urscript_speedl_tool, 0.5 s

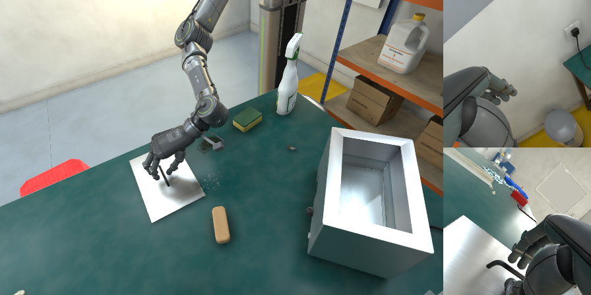R -237 598 443, -39 92 -9, -81 -39 -43, 23, tips 17 36 147, 28 77 149, 7 76 149, -12 48 78, -26 46 71. L 654 212 590, 0 100 0, -48 0 88, 114, tips 18 13 147, 25 -124 148, 5 -124 149, -15 -125 145, -33 -123 122. Camera 629, -7 75 66, 100 9 0

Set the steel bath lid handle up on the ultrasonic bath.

speedl(in_tool([0.000, 0.001, 0.000, -0.01, 0.00, 0.00]), a=5) # right
rq_move(225) # right
set_thumb([0.001, 0.011, 0.001]) # right
set_index([0.000, -0.015, 0.000]) # right
set_middle([0.000, -0.011, 0.000]) # right
set_ring([0.000, 0.000, 0.000]) # right
set_little([0.000, 0.000, 0.000]) # right
speedl(in_tool([0.001, 0.000, 0.000, 0.00, 0.00, 0.00]), a=5) # left
rq_move(0) # left
set_thumb([0.000, 0.000, 0.000]) # left
set_index([0.000, 0.000, 0.000]) # left
set_middle([0.000, 0.000, 0.000]) # left
set_ring([0.000, 0.000, 0.000]) # left
set_little([0.000, 0.000, 0.000]) # left
